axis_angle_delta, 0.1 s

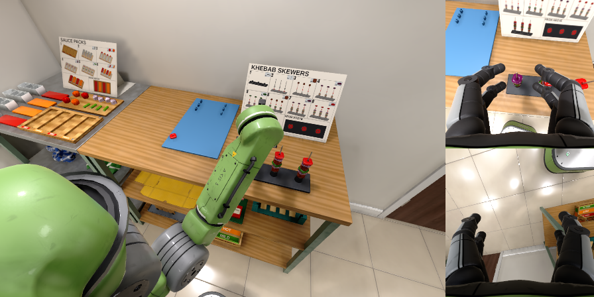R 369 -438 759, 0 0 -100, 0 100 0, 126, tips 18 -74 147, 18 74 147, -18 74 147, -18 -74 147. L 557 159 1070, 69 18 -70, 27 -96 1, 49, tips 18 33 147, 18 -32 147, -18 -33 147, -18 33 147. Base. Head 29 46. Camera 102 38 1488, 61 33 -72, 48 -88 0

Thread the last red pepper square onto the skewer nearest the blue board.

right position: 0.0 0.0 0.0; rotation: -0.91 0.40 0.05 0.1; index: 0.0 0.0 0.0; middle: 0.0 0.0 0.0
left position: -0.1 6.1 -1.5; rotation: 0.08 0.05 0.99 5.5; gripper: 4.9; thumb: 0.0 0.0 0.0; index: 0.0 0.0 0.0; middle: 0.0 0.1 0.0; ring: 0.0 0.0 0.0
base: 0.0 0.0 0.0
head: -0.1 0.0
